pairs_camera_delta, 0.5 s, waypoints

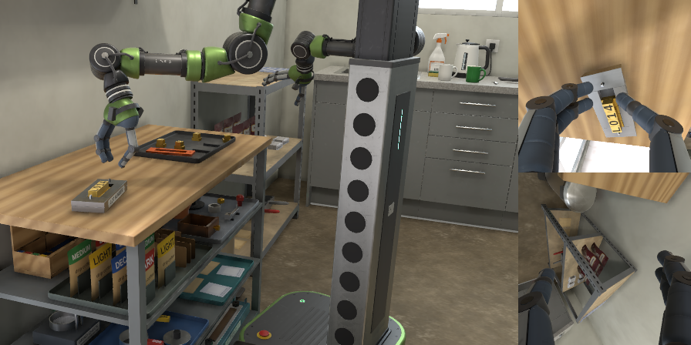R 85 -302 2035, -56 43 71, -80 -50 -33, 126, tips 0 -75 146, 12 74 147, -12 74 147. L -356 -34 1347, -21 94 26, 88 30 -37, 29, tips 0 23 146, 12 -23 147, -12 -22 146. Base. Camera 450, 4 -96 -28

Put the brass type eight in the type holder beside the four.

R: position x=+1 y=+0 z=+1 rotation rx=-0.1 ry=+0.0 rz=+0.1 thumb thumb_x=+0 thumb_y=+0 thumb_z=+0 index index_x=+0 index_y=+0 index_z=+0 middle middle_x=+0 middle_y=+0 middle_z=+0 | L: position x=+77 y=-46 z=+179 rotation rx=+5.0 ry=-8.7 rz=+9.7 grip=+1 thumb thumb_x=+0 thumb_y=+0 thumb_z=+0 index index_x=+0 index_y=+0 index_z=+0 middle middle_x=+0 middle_y=-1 middle_z=+0 | base forward=+0 left=+0 turn_left=+0.0
